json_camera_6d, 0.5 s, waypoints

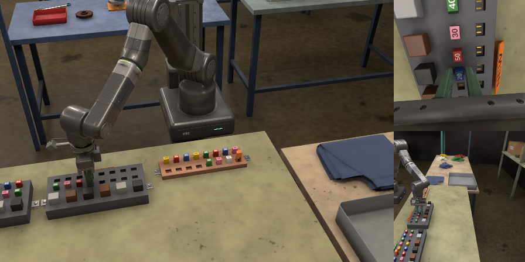R -328 149 1329, 0 80 60, -22 -59 78, 22. Base. Camera 971, 0 -80 -60
{"arm": {"position": [-0.328, 0.149, 1.329], "rotation": [-0.975, 0.137, -0.175, -0.222, -0.589, 0.777], "gripper": 0.022}, "base": [0.000, 0.000, 0.000]}

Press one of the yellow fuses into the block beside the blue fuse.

{"arm": {"position": [-0.326, 0.136, 1.321], "rotation": [-0.975, 0.136, -0.176, -0.222, -0.588, 0.778], "gripper": 0.021}, "base": [0.000, 0.000, 0.000]}
